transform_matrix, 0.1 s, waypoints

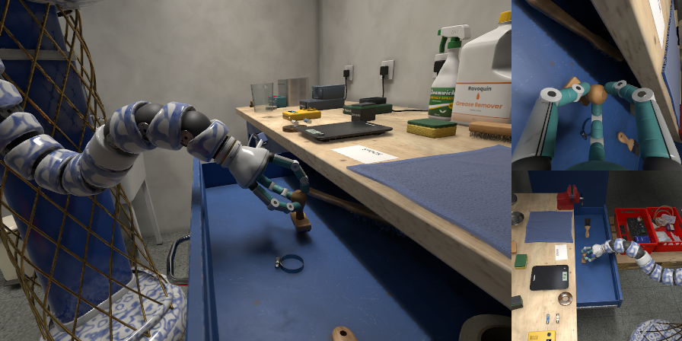R 816 78 90, 68 40 -62, 71 -59 40, 27, tips 0 -20 147, 18 11 146, -20 11 147. Camera 1039 -380 319, -54 78 -32, 83 55 -8
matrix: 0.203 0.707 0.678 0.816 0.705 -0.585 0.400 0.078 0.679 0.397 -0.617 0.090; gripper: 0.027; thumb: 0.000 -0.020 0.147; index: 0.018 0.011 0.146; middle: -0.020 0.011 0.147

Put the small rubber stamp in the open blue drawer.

matrix: 0.204 0.706 0.678 0.816 0.705 -0.587 0.399 0.078 0.680 0.396 -0.617 0.066; gripper: 0.012; thumb: 0.000 -0.013 0.144; index: 0.011 0.007 0.143; middle: -0.011 0.005 0.143
